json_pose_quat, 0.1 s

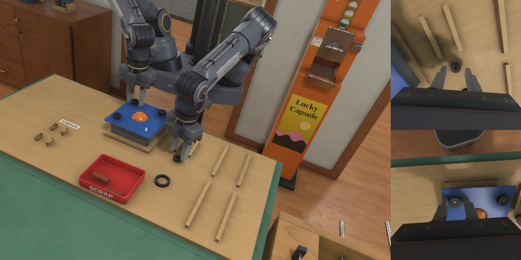R 459 -138 90, 0 0 -100, 17 98 0, 33. L 612 54 52, -1 0 -100, 61 80 0, 40. Base. Camera 1283 116 634, -81 -3 -59, -17 97 18
{"right": {"position": [0.459, -0.138, 0.090], "rotation": [0.000, 0.087, 0.996, 0.002], "gripper": 0.033}, "left": {"position": [0.612, 0.054, 0.052], "rotation": [0.003, -0.320, -0.947, -0.001], "gripper": 0.040}, "base": [0.000, 0.000, 0.000]}

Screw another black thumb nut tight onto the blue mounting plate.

{"right": {"position": [0.460, -0.139, 0.090], "rotation": [0.001, -0.039, 0.999, -0.002], "gripper": 0.000}}
